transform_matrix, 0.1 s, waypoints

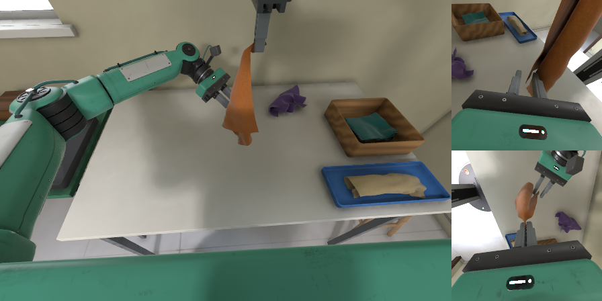R 549 -96 386, 0 0 -100, 100 1 0, 2. L 606 -59 173, -50 -71 -50, -81 58 0, 24. Head -3 53. Camera 130 -4 572, 60 -3 -80, -5 -100 0
right matrix: -0.008 1.000 -0.004 0.549 1.000 0.008 0.000 -0.096 0.000 -0.004 -1.000 0.386; gripper: 0.002
left matrix: -0.289 -0.815 -0.503 0.606 -0.402 0.580 -0.708 -0.059 0.869 -0.002 -0.495 0.173; gripper: 0.024
head: -0.050 0.923

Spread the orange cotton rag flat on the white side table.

right matrix: -0.008 1.000 -0.008 0.549 1.000 0.008 0.003 -0.095 0.003 -0.008 -1.000 0.386
left matrix: -0.288 -0.818 -0.497 0.606 -0.405 0.575 -0.711 -0.057 0.868 -0.003 -0.497 0.174
